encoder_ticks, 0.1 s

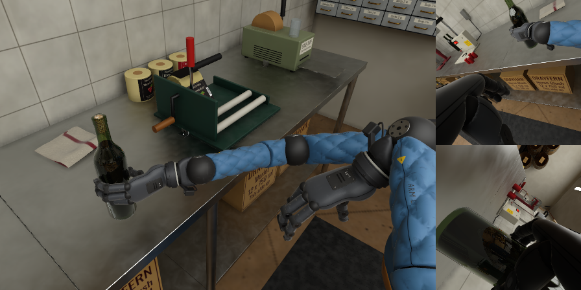R joints 74 30 -54 65 4 -24 -32, 849 -297 108, 85 -52 -8, 52 86 0, 63, tips 17 7 124, 27 87 124, 6 87 124, -16 87 121. L joints 111 -3 -69 104 68 -116 97, 424 -85 187, 0 0 -100, -100 0 0, 96, tips 17 13 122, 29 -106 123, 6 -107 125, -18 -107 121. Torso joints 274. Camera 650 265 646, -9 -79 -61, -100 9 2
2888,2390,1431,2792,2093,1775,1686,63,17,7,124,27,87,124,6,87,124,-16,87,121,3308,2016,1259,3229,2825,733,3151,96,17,13,122,29,-106,123,6,-107,125,-18,-107,121,274

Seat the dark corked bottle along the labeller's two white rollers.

2887,2391,1432,2799,2093,1769,1686,48,19,38,119,25,67,123,6,75,123,-16,82,121,3308,2016,1259,3230,2825,733,3151,96,17,13,122,29,-106,123,6,-107,125,-18,-107,121,274
